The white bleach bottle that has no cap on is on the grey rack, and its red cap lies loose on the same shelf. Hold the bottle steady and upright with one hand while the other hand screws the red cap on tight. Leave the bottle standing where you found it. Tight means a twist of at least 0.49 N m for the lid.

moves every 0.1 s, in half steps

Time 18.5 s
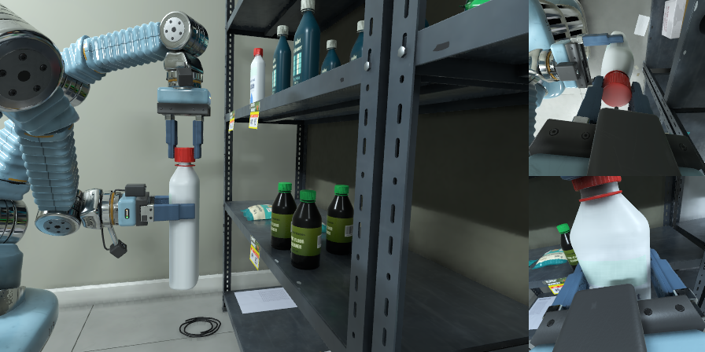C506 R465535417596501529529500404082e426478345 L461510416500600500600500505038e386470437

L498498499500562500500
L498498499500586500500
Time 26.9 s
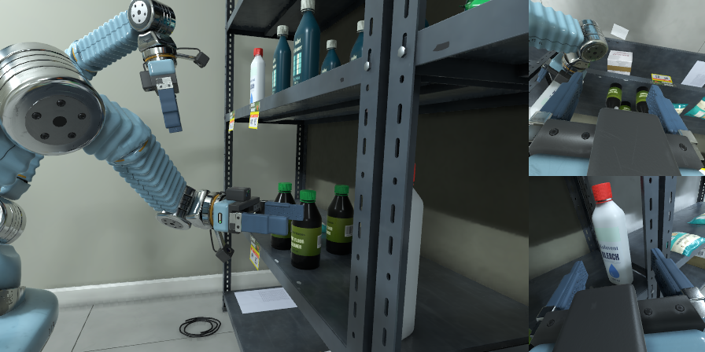C506 R515533388594499465465500406093e439490345 L453496429520598497479507597094e372470457

hold
hold
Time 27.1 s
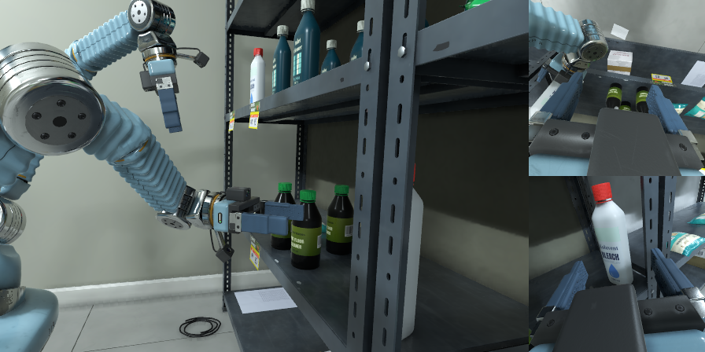C506 R515533388594499465465500406093e439490345 L453496429520598497479507597094e372470457

hold
hold
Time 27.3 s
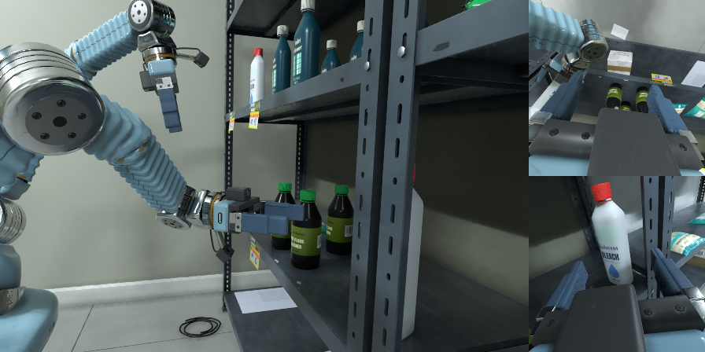C506 R515533388594499465465500406093e439490345 L453496429520598497479507597094e372470457

done
